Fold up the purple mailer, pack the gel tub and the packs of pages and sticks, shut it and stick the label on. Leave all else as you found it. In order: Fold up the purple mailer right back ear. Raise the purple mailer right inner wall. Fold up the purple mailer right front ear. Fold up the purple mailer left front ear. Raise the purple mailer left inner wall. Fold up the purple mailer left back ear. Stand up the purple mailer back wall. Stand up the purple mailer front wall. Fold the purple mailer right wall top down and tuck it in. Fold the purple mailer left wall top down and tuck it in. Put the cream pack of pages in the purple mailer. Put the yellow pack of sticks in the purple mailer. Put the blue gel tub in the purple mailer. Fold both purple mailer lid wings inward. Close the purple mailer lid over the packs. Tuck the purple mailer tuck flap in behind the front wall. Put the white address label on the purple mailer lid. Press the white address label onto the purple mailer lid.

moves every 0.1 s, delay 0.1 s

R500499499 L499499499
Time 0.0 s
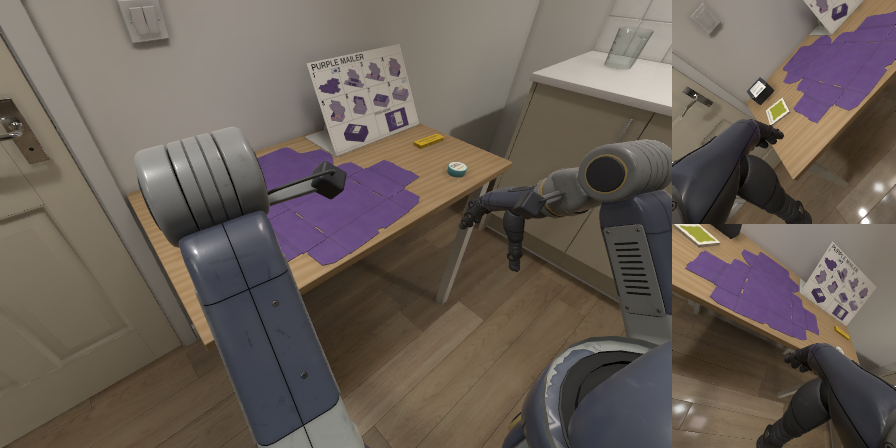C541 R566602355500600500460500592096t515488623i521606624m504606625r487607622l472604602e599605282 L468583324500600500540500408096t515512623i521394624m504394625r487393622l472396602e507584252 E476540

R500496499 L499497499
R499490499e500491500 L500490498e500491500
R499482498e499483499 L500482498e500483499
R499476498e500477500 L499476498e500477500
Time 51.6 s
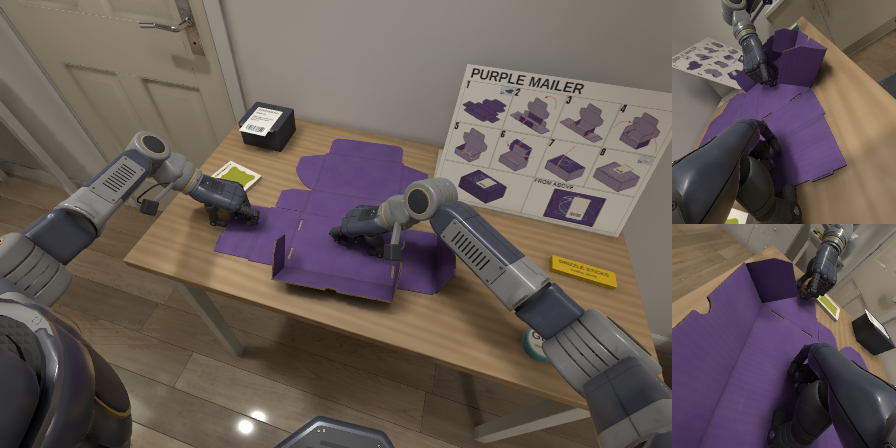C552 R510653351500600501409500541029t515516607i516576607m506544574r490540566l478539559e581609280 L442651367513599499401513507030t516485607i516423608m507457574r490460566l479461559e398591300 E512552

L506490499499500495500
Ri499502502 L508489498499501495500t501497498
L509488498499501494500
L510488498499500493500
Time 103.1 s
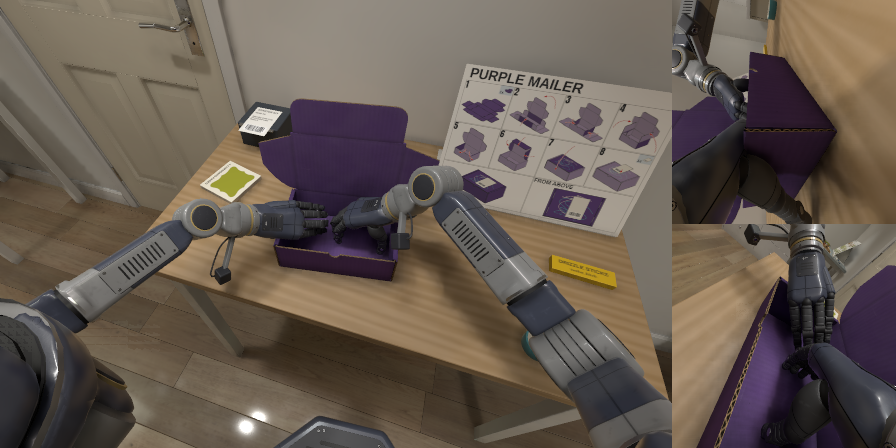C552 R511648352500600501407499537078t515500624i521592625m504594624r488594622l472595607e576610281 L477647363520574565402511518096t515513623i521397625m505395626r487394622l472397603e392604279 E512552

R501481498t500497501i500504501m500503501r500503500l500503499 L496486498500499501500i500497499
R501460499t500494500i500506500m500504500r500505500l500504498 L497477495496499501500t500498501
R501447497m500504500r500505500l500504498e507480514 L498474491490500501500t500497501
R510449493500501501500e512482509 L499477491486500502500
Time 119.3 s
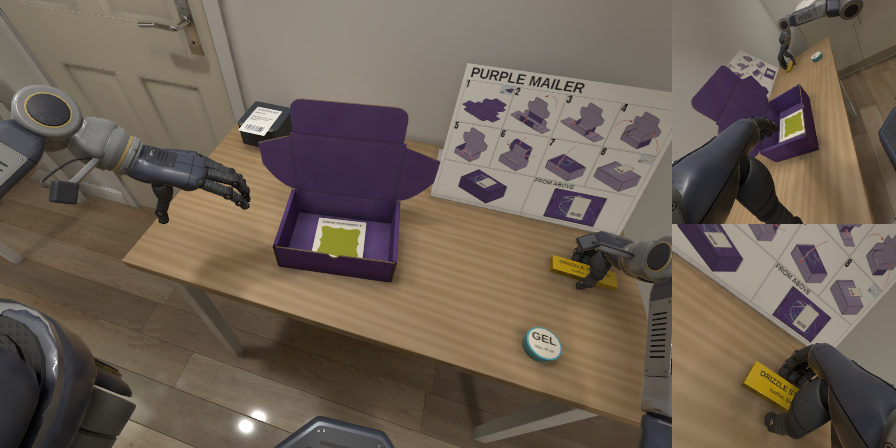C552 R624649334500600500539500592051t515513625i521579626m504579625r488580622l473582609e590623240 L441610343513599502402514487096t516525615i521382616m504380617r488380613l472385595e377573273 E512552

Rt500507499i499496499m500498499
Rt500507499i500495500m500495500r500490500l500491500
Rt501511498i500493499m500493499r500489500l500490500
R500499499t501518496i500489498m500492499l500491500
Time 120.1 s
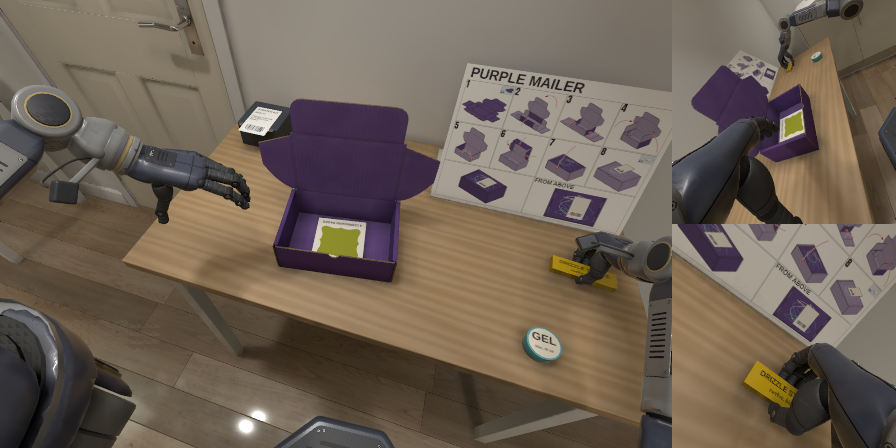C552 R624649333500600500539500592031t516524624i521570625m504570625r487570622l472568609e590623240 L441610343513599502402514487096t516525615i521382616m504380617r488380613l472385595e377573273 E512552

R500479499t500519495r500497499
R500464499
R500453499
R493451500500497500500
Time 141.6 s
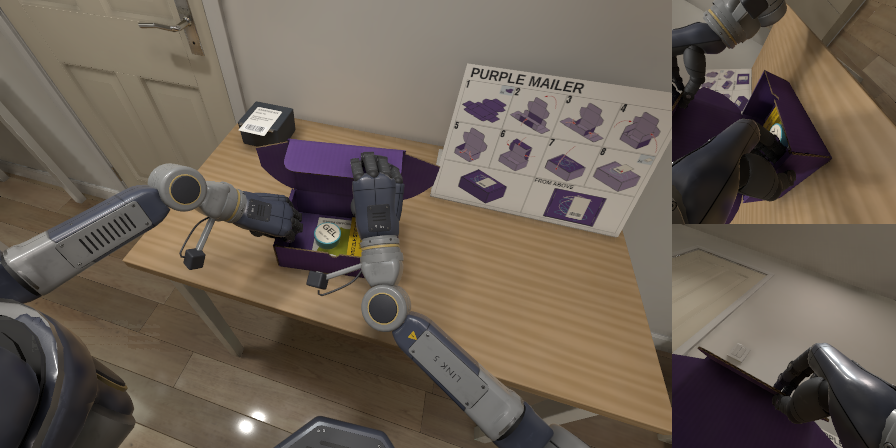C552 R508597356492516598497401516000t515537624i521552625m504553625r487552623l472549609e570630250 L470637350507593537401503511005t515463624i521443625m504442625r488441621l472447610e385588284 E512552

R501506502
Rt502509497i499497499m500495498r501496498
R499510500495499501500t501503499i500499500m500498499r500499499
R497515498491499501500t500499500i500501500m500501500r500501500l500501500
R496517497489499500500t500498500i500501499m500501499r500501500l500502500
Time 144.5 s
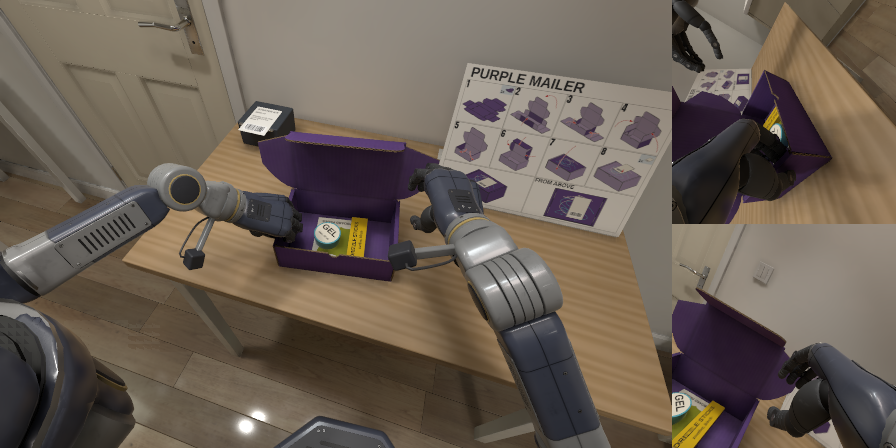C552 R535602339482585550508451587040t515520624i521575625m504575625r487575622l472577610e578627249 L470637349507593537401503511005t515463624i521444625m504442625r488441621l471447609e385588284 E512552

R534497503483500509500
R533498505483500509500
R530499512484498510500
R526501519485494510500
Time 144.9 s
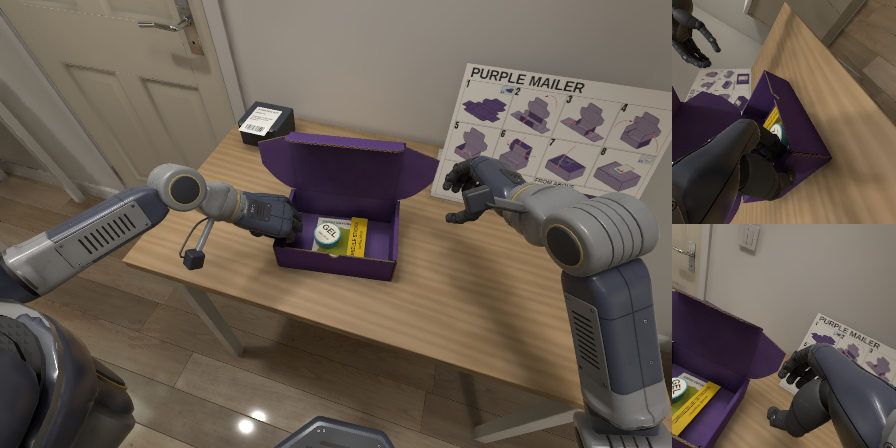C552 R548601340471591530514473595040t515520624i521575625m504575625r487575622l472577610e586621256 L470637349507593537401503511005t515463624i521444625m504442625r488441621l471447609e385588284 E512552

R519504528488490510500
R511506536491488511500
R506507541493487511500
R504508543495486511500
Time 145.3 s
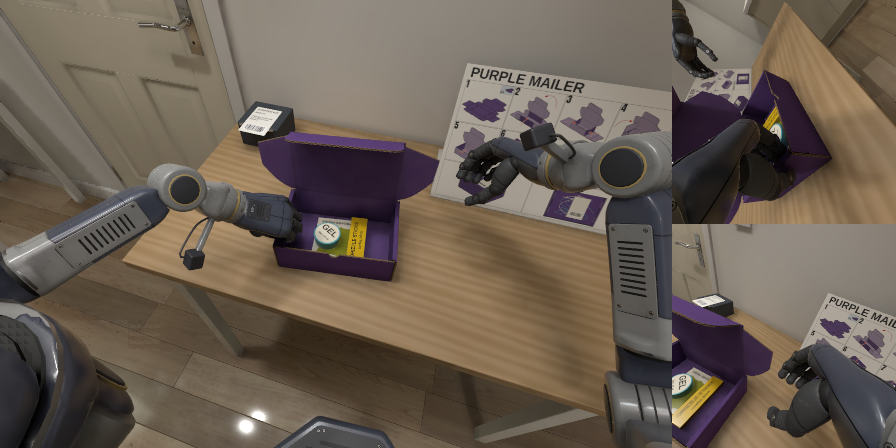C552 R556603351454589508503493600040t515520624i521575625m504575625r487575622l472577610e593612265 L470637349507593537401503511005t515463624i521444625m504442625r488441621l471447609e385588284 E512552

R503508542496487510500
R502508539496488509500 Lt503487496l501500500
R491508533496490507500
R475509526498493505500e485480526
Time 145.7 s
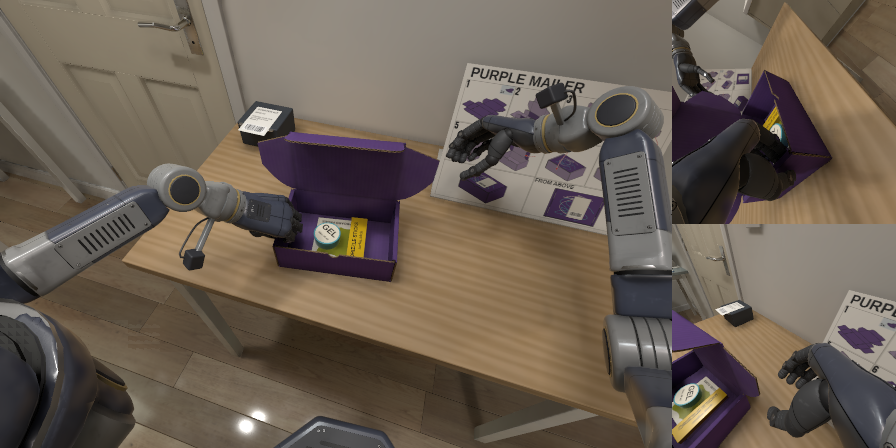C552 R557606371440579488481501598040t515520624i521575625m504575625r487575622l472577610e590597283 L470637349507593537401503511005t516463624i521444625m504442625r488441621l472447609e385588283 E512552

R463508517499496503500
R459506507
R468505493500503502500
R484504480499506505500
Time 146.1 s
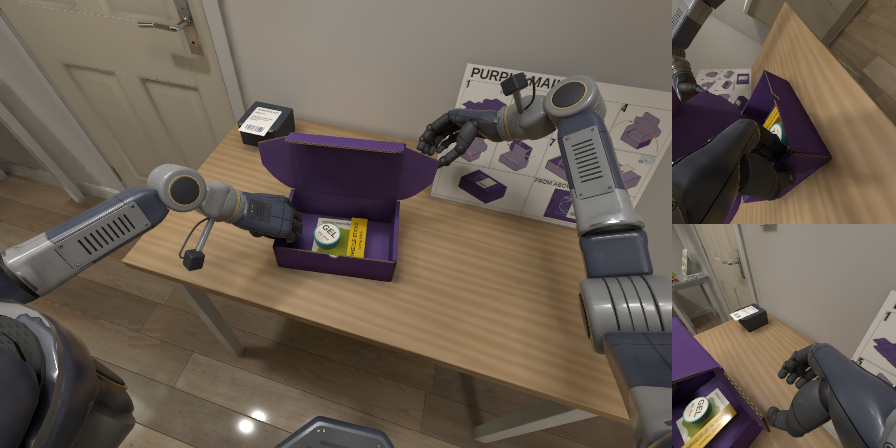C552 R541609376437576483476502597040t515520624i521575625m504575625r487575622l472577610e584598286 L470637349507593537401503511005t516463624i521444625m504442625r488441621l472447609e385588283 E512552

R493503475497509509500
R492502475497512512500
R486502478497513513500
R480502484497513513500t501498501
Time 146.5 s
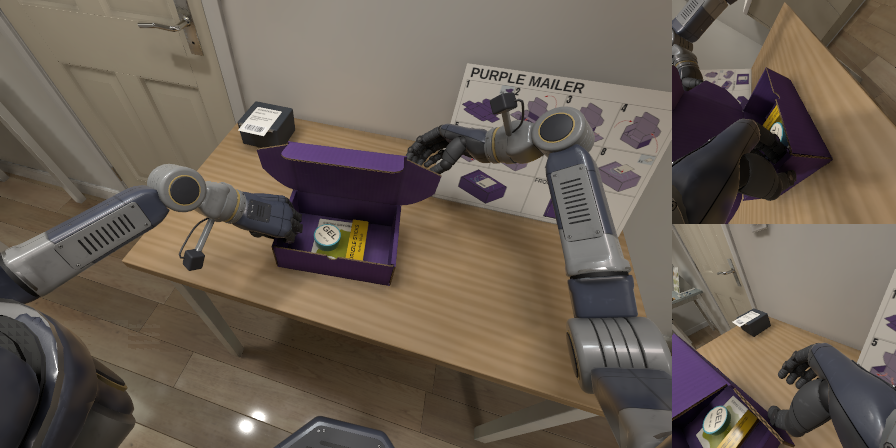C552 R536610367425565491491503600038t515521624i521575625m504575625r487575622l472577610e583612274 L470637349507593537401502512005t515464624i521445625m504442625r488440621l472446610e385588283 E512552

R480502491498511512500t501497501 Li499505499m500504499l501501499
R484501497499508509500
R490501500500505505500t501497500
R496500500500502502500t501497500
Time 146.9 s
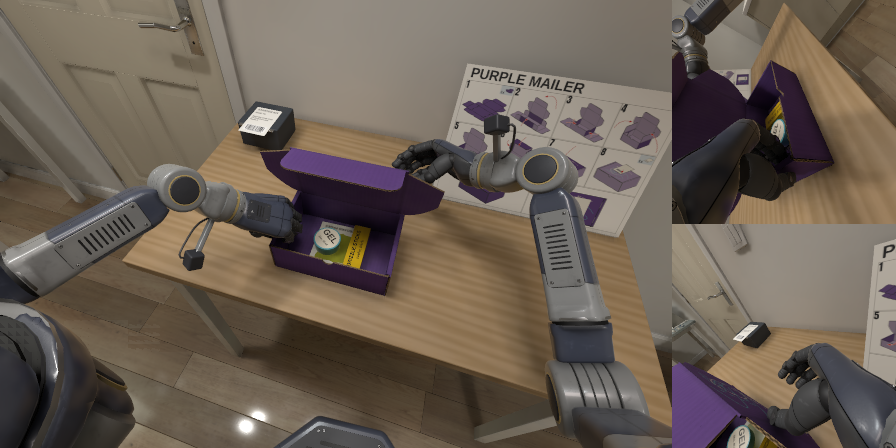C552 R529610365416554501504505600039t515520625i521575625m504575625r487575622l472577610e579618269 L470637349507592537401502512006t515465625i521446625m504442625r488440622l472445610e385588284 E512552

hold
Lt505485495i500503498l502502499
Rt500499500m500499500r500499500
R498500498500501500500t500505500i500496500m500495500r500495500l500496500
R495500498500502502500
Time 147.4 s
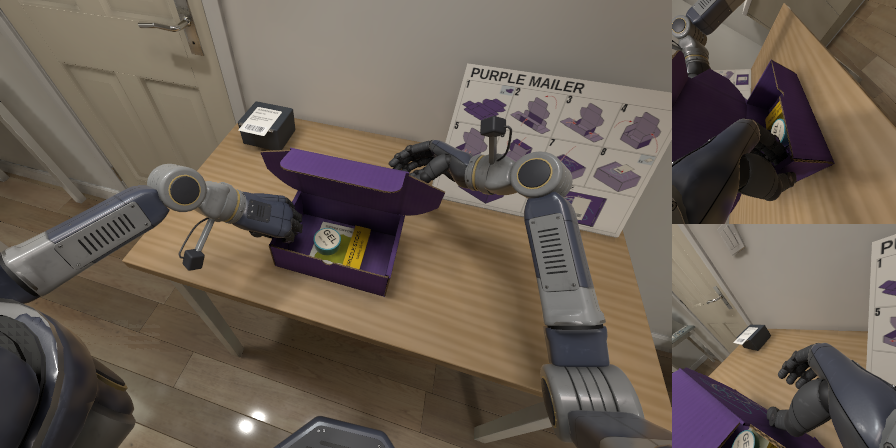C552 R528610365415552503506505600040t515520625i521575625m504574625r487574622l472577610e578619268 L470637349507593537401502512006t515465625i521446624m504443625r488440621l472445609e385588284 E512552

R492500500500502502500t500505500i500496500m500495500r500495500l500496500e499502498
R490500502t500504500i500496500m500495500r500495500l500495500e500499502
R491500503t500504500i500496500m500495500r500495500
R492500504t500504500i500496500m500495500r500495500l500495500
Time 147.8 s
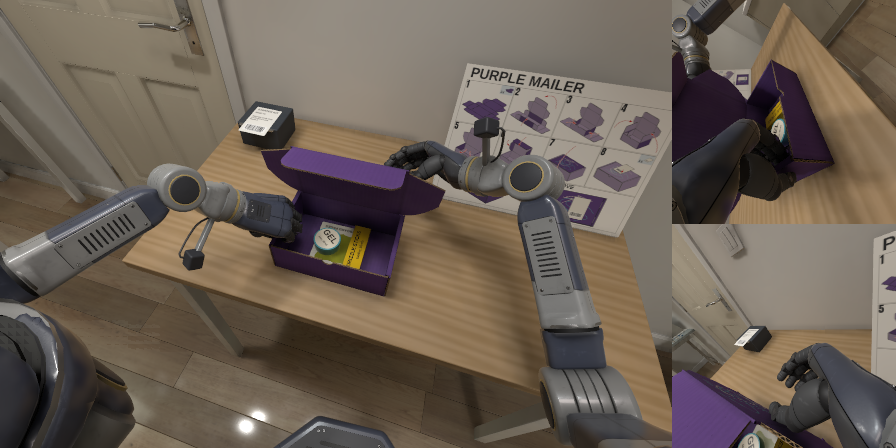C552 R525610366414550504508505600025t515528624i521569625m504567625r487567622l472570610e577619268 L470637349507592537401502512006t515465625i521446624m504443625r488440622l472445609e385588284 E512552

R494499504t500504500i500496500m500495500r500495500l500494500
R495499503t500504500i500496500m500495500r500495500l500494500
R497499503t500504500i500496500m500495500r500495500l500494500 Lt505484495i500502500
R498499503t500504500i500496500m500495500r500495500l500494500
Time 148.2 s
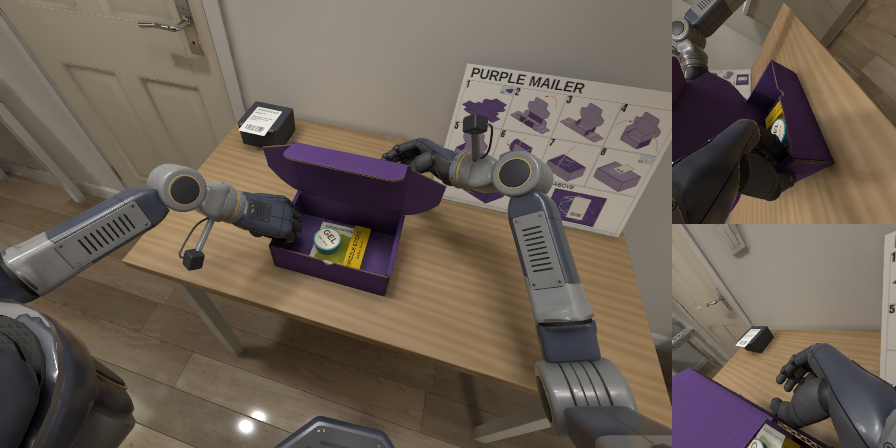C552 R522610368414550504508506600016t515532624i521564625m504561625r487561622l472564610e577618270 L470637349507592537401502512006t515465625i521445624m504443625r488440622l472445609e385588284 E512552

R498499502t500504500i500496500m500495500r500495500l500494500
R499500502t500504500i500496500m500495500r500495500l500494500
Rt500504500i500496500m500495500r500495500l500494499
Rt500504500i500495500m500495500r500496500
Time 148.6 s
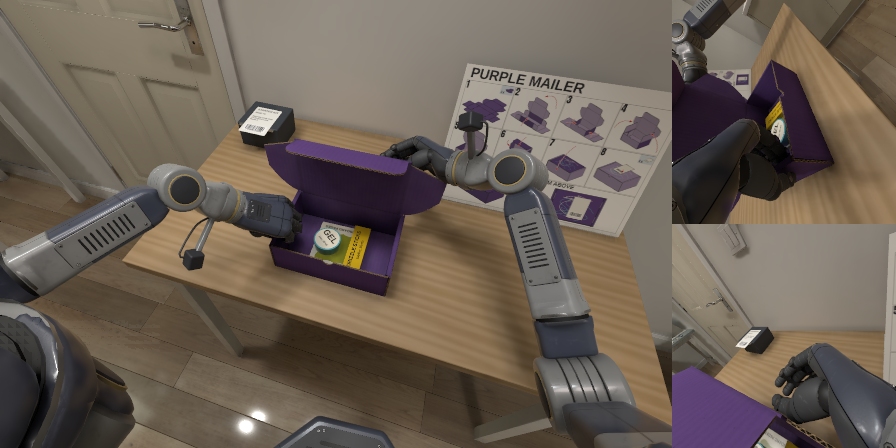C552 R521610369414550504508506600004t515538624i521559625m504554625r487554622l472556610e576618271 L470637349507592537401502512006t515465625i521445625m504442626r488440622l472445609e385588284 E512552

Rt500504500i500495500
Rt500504500i500495500
Rt500501500i500499500
Rt501509497i499496498m500498499
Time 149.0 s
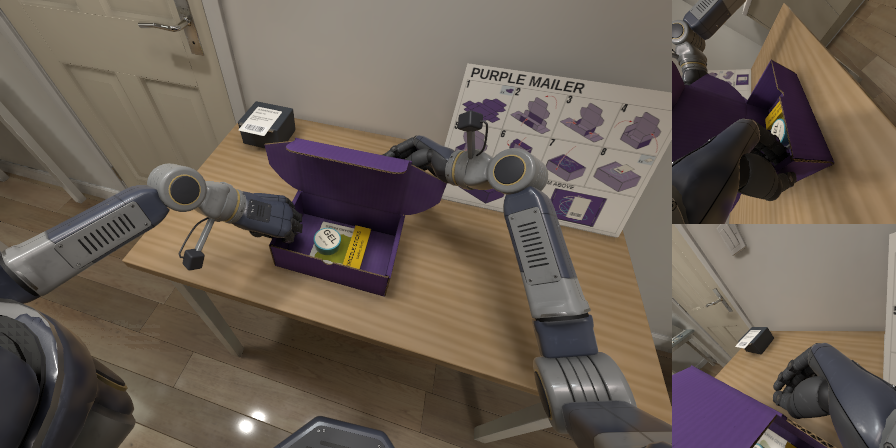C552 R521610369414550504508505600000t515542625i521554626m504550626r487551622l472553609e576618271 L470637349507593537401502512006t515465625i521445625m504442626r488440622l472445609e385588284 E512552

Rt502519492i499491496m501495497
Rt503527487i499486494m501493496
Rt502518492i499490496m500495497
R504500506t501511495i499494498m500499499r500503500l500503501 Lt507474489i499508497m500506497r501504498l503502499
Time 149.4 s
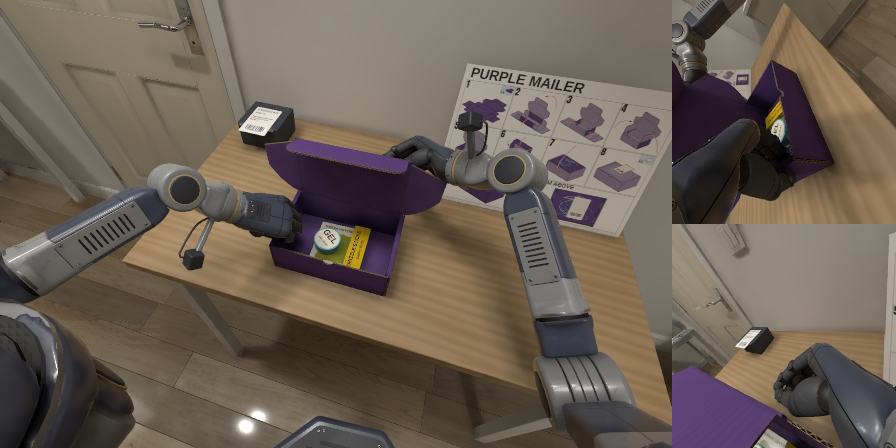C552 R521610369414550504508505600000t515546623i522553625m505549625r487551622l472553609e576618271 L470637349507593537401502512006t515465625i521445625m504442626r488440622l472445609e385587284 E512552

R509500518t500493500i500506500m499511502r500512501l499511502 Lt508463481i499514494m500510495r501506498
R515500525501499499500t500477501i500518500m499524503r500516500l499519501 Lt508463481
R520499525502497497500t500474502i500516501m500518501r500518500l500515500 Li499515493l502501499
R522500517502494493500t500479501i500515500m501512498l500512499 Li499517492m501511495l499499500
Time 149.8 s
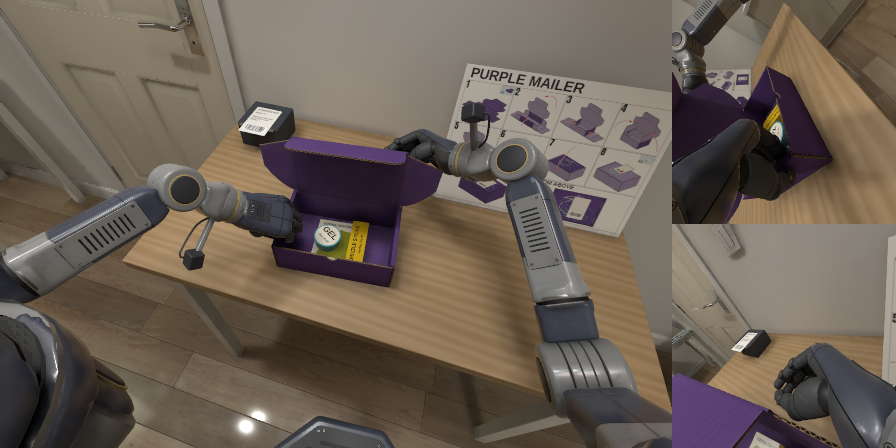C552 R525610376414551504507505600007t515539623i522561625m503561627r487562622l471564611e577614276 L470637349507593537401502512004t516463624i521444625m504443625r488441621l474446608e385588284 E512552

R522501505503491490500i500507500m501505498r500507500l501507499
R522500498504489489500t500497500 Ll499499501
R522500496504489489500i499500500m500502500
R521501495504489488500
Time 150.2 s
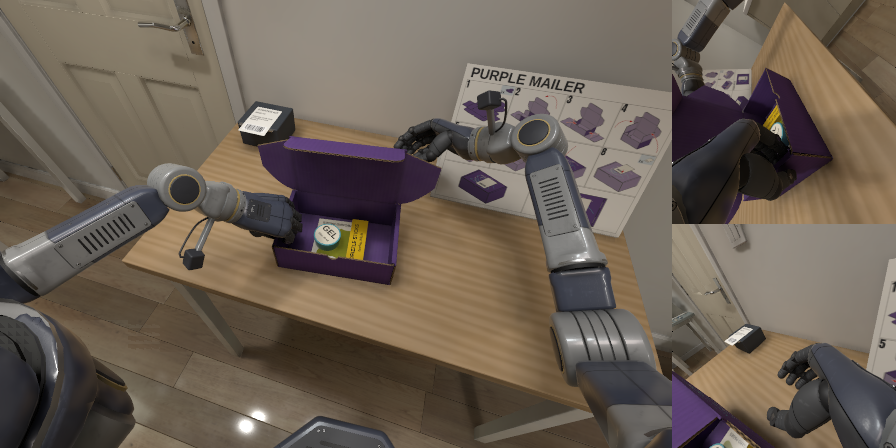C552 R535611379421562495495501600040t515519624i522575626m504573625r487574622l472576609e580606282 L470637349507593537401503512004t517463624i523445625m504443625r488441621l473445609e385587283 E512552

R520502495504489488500
R517501496503491490500 L500503498i496517492l500501500
R512500497502494493500 L500505498
R507500497501496496500 L501506499
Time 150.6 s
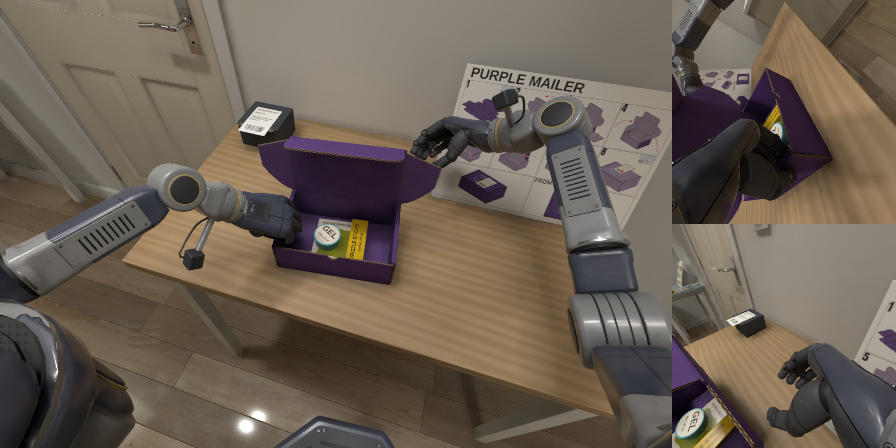C552 R544612378434574488479497598040t515519624i521574626m504574625r487574622l472577609e584600285 L470637349507593537401503511004t516463624i521445625m504443625r488441621l473445609e385588283 E512552

L501507500i502516493l501502499
L500507500
L500507500
hold
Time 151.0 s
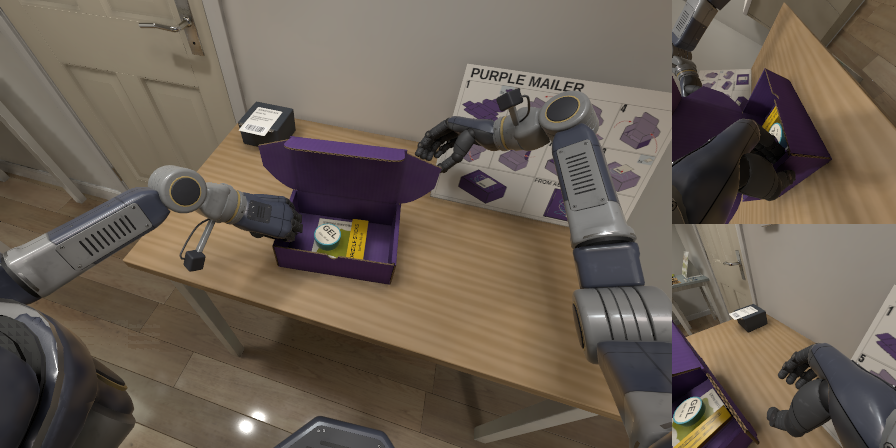C552 R546612377437577486475497597040t515519624i521574626m504574625r487574622l472577609e585599286 L470637349507592538401503512004t515463624i519445625m504443625r488441621l472446609e385588284 E512552

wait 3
R500500500
R499500501
hold
R500500500
hold
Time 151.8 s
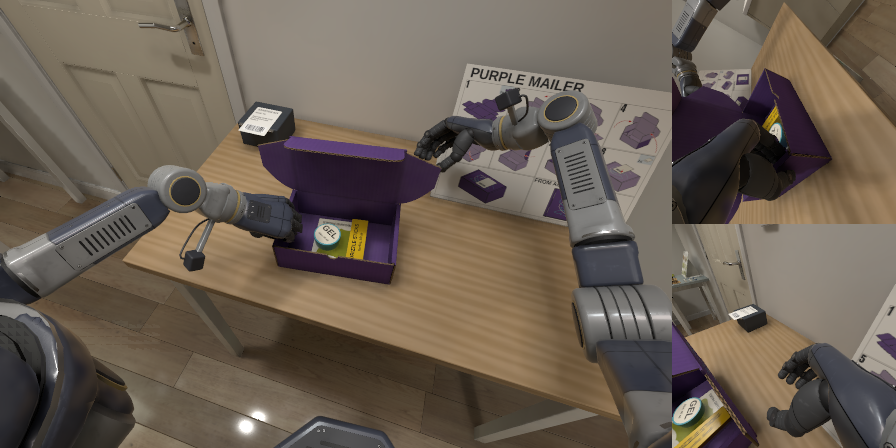C552 R545612378437577486475497597040t515519624i521574626m504574625r487574622l472577609e584598286 L470637349507592538401503512004t515463624i519445625m504443625r488441621l472446609e385588284 E512552

hold
R500500493500501500500
R499501482499503500500e508514484
R498502477499504502500 Lt505464481i500518491m501510495r500503499l501501500
R498501478499504504500
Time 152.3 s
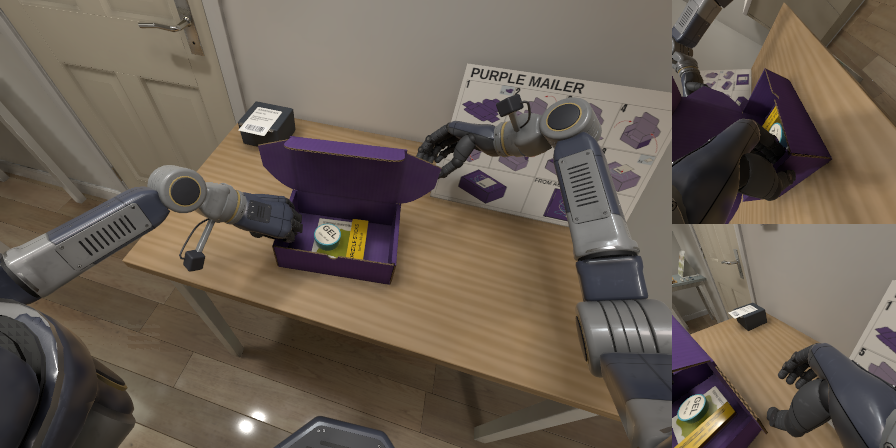C552 R545613373437577488478498598040t515519624i521574626m504574625r487574622l472577609e586601283 L470637349507592538401503512004t515463624i520445625m504443625r488441621l472446609e385588284 E512552

R496502479498505506500
R492502478497506507500
R486499481497508509500
R479497485498509510500
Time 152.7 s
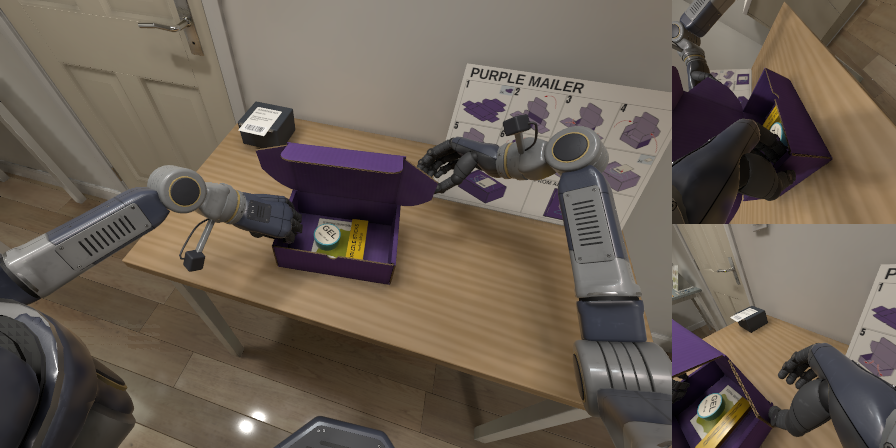C552 R541613363428569493489499599038t513521624i521574626m504574625r487574622l472577609e585613271 L470637349507592538401503511004t515463624i522445624m504443625r488441621l472446609e385588283 E512552

R475496492498510511500t503497500
R473495498498510512500
R477496502499509511500t504498501
R483498503500508508500t505499501
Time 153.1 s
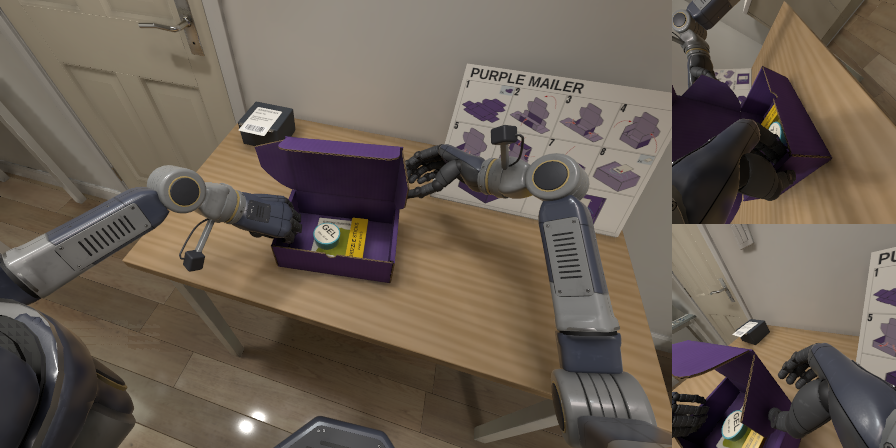C552 R532611362418557502502501600041t513519624i521574626m504574625r487574622l472577609e580619267 L470637350507592538401503511004t515463624i522445624m504443625r488441621l472447609e385588284 E512552

R490500502500505505500
R496500500500502503500
R499500500t503501500
hold
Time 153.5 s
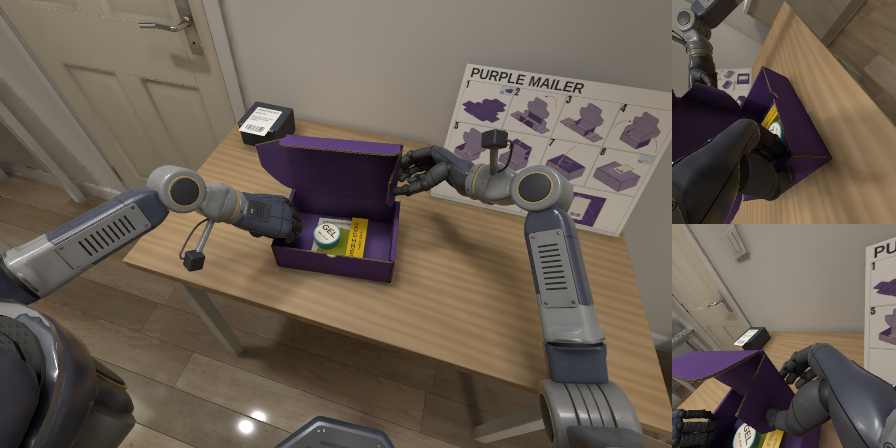C552 R528610363415552507508501600042t515518625i521574626m504574625r487574622l472577609e577622264 L470637350507592538401503511004t515463624i522445624m504443625r488441621l472447609e385588284 E512552

Rt503502500
hold
R499500500t501505500i500495500m500497500r500496500l500497500
R497500501498501501500t499506500i500494500m500495500r500494500l500495500
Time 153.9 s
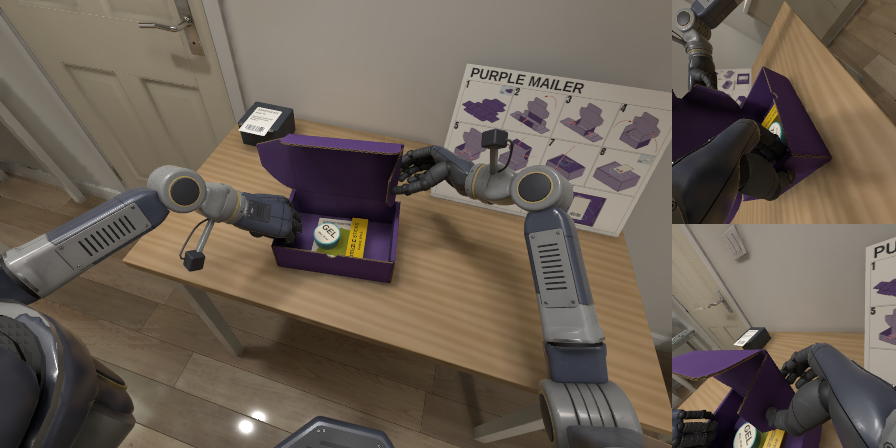C552 R528610363415551507508501600041t516518625i521574626m504574625r487574622l472577609e577622264 L470637350507592538401503511004t515463624i522445624m504443625r488441621l472447609e385588284 E512552

R493500502497502502500t499506500i500496500r500494500l500495500
R490500503t500507499i500500499m500495500r500494500l500495500
R488500504t501507499m500501500r500499500l500495500
R489500504i500496500m500499500r500498499l500495500e501497505
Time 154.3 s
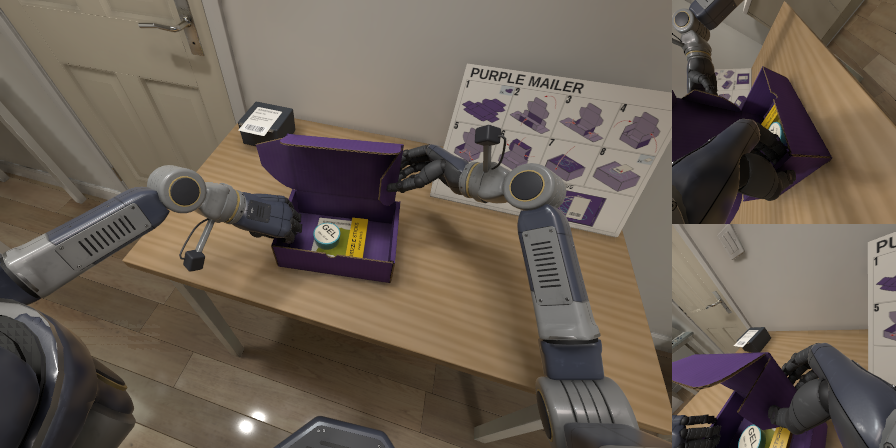C552 R525610364414550507510504599033t514522625i521571625m504569625r487568622l473570609e576621265 L470637350507592538401503511004t515463624i522445624m504443625r488441621l472447609e385588284 E512552

R492500504t502512497i500492499m500498499r500497499
R494500504t502506498i500494499m500498499r500498499
R495499504t501506499i500496499m500498500l500498500
R496499504t501505499
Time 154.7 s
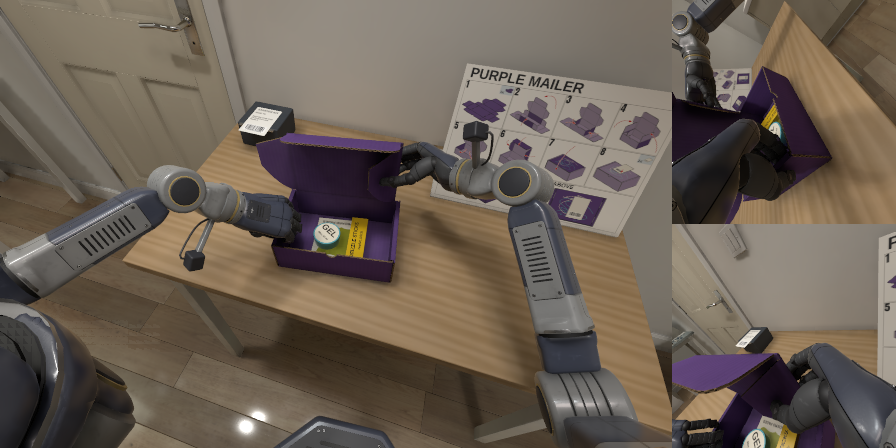C552 R522610366414550507510504599023t514529623i521566625m504568625r487566621l473566609e576620268 L470637350507592538401503511004t515463624i522445624m504443625r488441621l472447609e385588284 E512552

R497500504t501506499i500497500l500499500
R498500503t502507499i500496500m500498500
R499499502t502507499i500495499m500498499l500499500
Rt502508499i500494499m500497499l500498500
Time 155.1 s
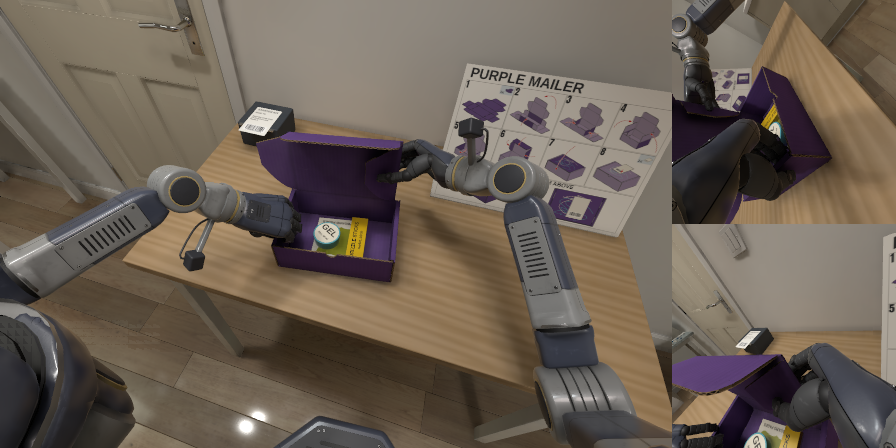C552 R521610367414550507510504599016t514533623i521563625m504566625r487566621l473564609e576619269 L470637350507592538401503511004t515463624i522445624m504443625r488441621l472447609e385588284 E512552

R500500500t501508498i500494498m500497499r500499500l500498500
Rt501509497i500493498m500496499l500498500
Rt501506499i500495499m500498500l500498500
Rt501504499
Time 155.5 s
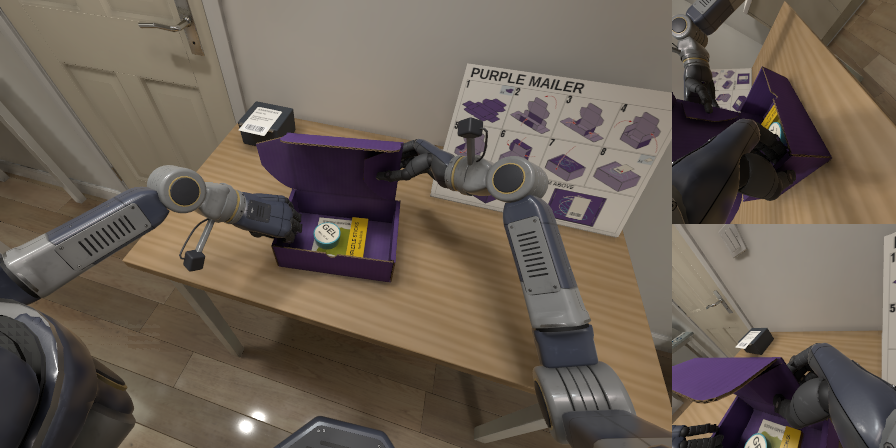C552 R521610367414550507510504599008t515538622i521560624m504562624r487565621l473562609e576619269 L470637350507592538401503511004t515463624i522445624m504443625r488441621l472447609e385588284 E512552

Rt501504499i500496499m500499500l500498500
Rt501505499i500495499m500498500l500498500
hold
Ri500495499l500499500
Rt501506498i500494498m500498500l500498500
